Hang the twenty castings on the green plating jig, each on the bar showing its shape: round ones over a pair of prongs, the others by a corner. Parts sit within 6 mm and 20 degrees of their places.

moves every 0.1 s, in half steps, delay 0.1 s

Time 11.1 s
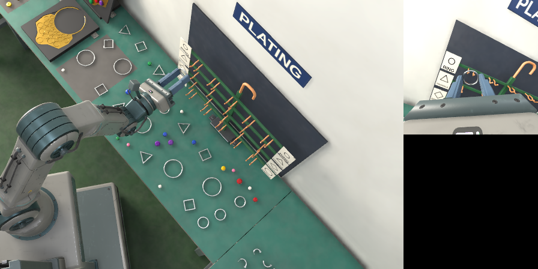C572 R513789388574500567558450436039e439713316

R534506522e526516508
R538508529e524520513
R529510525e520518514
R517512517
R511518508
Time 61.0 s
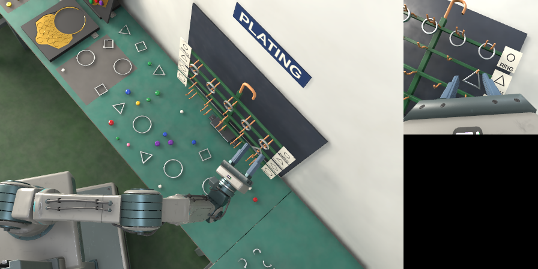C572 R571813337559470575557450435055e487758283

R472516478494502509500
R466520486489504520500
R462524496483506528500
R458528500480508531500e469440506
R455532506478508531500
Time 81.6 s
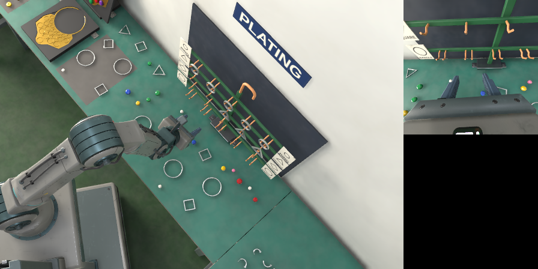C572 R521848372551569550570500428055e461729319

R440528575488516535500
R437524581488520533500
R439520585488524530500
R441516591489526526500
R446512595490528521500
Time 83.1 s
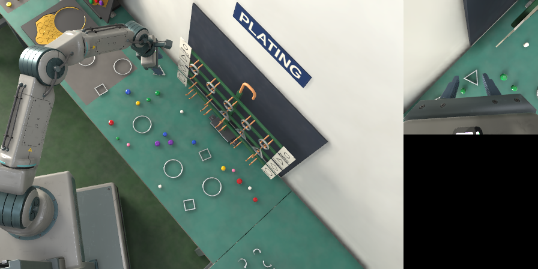C572 R493860431534594501502500400055e418762377

hold
R500502500
hold
hold
R501514499
R503530500
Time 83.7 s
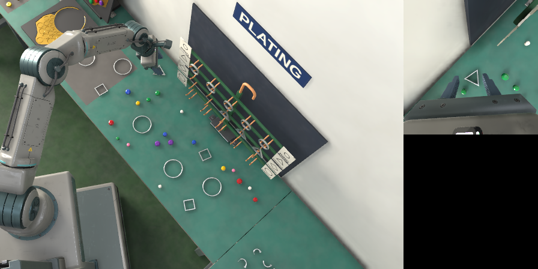C572 R494861431535594500501500400055e418763377

R503540500
R500538500
R499526499
R497516500
R499504501501500501500
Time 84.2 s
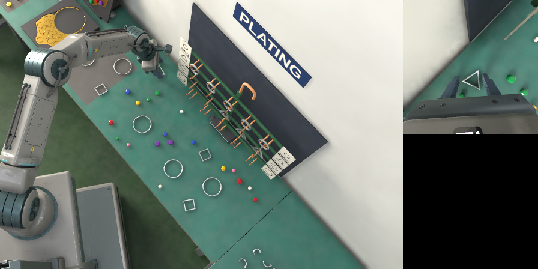C572 R494869431535594500501500400055e419768379

hold
hold
R501500499500500500475
hold
hold
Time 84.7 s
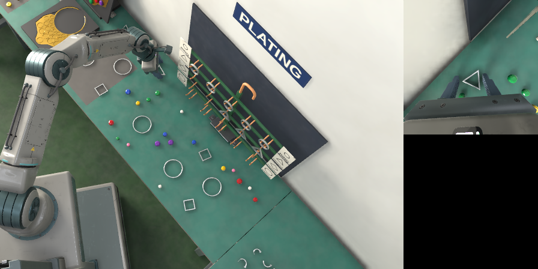C572 R494869431534594501501500400041e420768379

hold
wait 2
R500486500
R500472500
R500458492506492494500
R500454477510482487500
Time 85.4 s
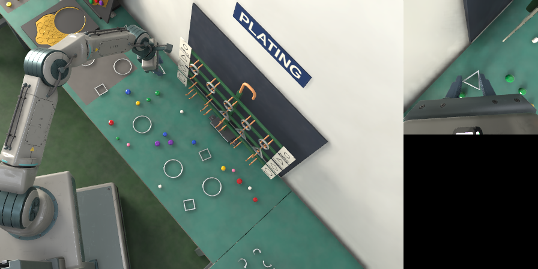C572 R494865430535594503503502400041e419763377

R498448465515476481500
R500444455515474479500
R502442446514474477500
R502440441514474477500
R505440435513474476500
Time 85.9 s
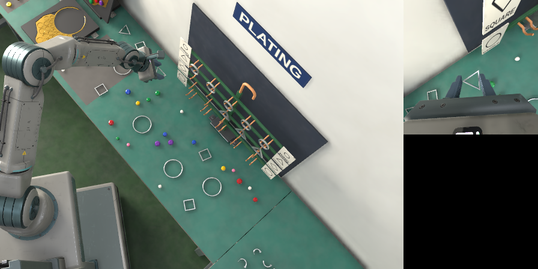C572 R494850418549584524527512405041e414740366

R509440431511474474500
R512442431511474472500
R518442428511476472500
R522442429510478470500
R529442430508478469500
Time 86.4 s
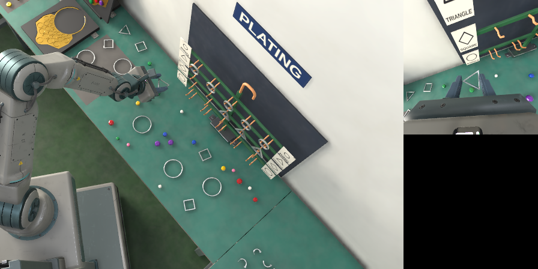C572 R498835400560566544551511415041e417724351

R535444433508480469500
R540446436507480467500
R543448442505482466500
R545452446505484466500
R546454453507484465500
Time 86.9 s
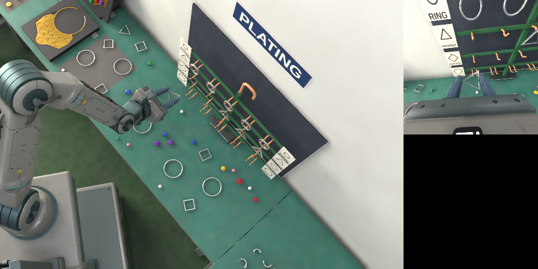C572 R508821383568544558566497425041e424719342

R548458457505484463500
R544464464504486462500e535526515
R541468470507486462500e538534524
R537472480507486462500
R532476484507488462500
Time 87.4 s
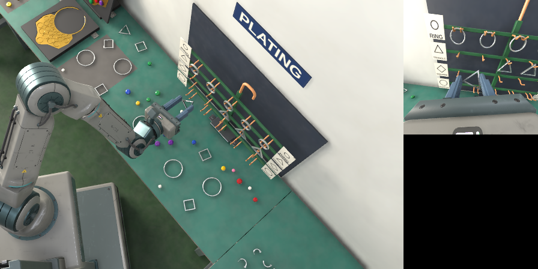C572 R519812374570518569571477434041e433726345

R525482491505490460500
R520488497505490460500
R517492503508490460500
R513492507508490463500
R510496510507492467500
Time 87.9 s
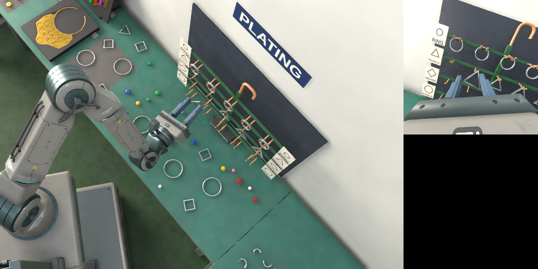C572 R524809374565491576565456438041e445740353

R509496511505494474500
R509498508504498484500
R506498506
hold
hold
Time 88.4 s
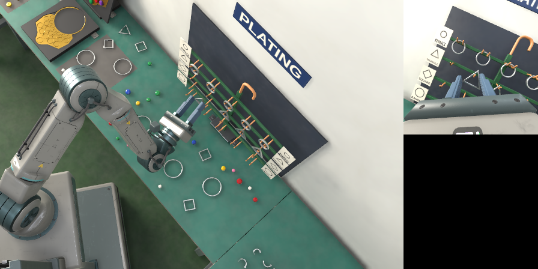C572 R526808376561481577561449439041e448746355

hold
R510498510
R519496518501500501500
R524500524
R526506522
R519514518
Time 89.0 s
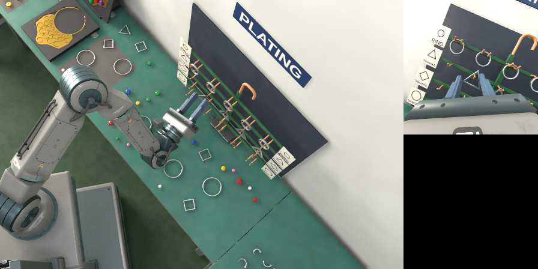C572 R530808379561480577561450438041e449747355

R511522511
R504520504
R503512500
R501506499
hold
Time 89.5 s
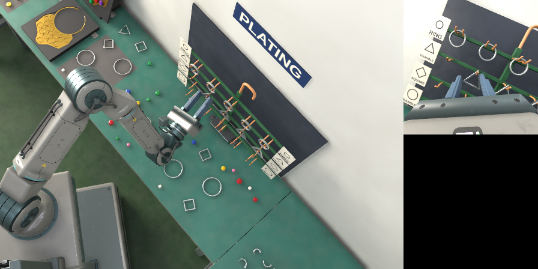C572 R532812381561481577561450438041e451751356

hold
hold
R500500500500500500511
hold
hold
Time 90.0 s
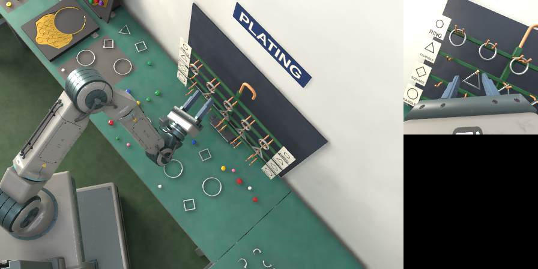C572 R532812381561480577561450439052e451751356

hold
hold
hold
R490502487
R477506478499500501500
R452510483496498507500
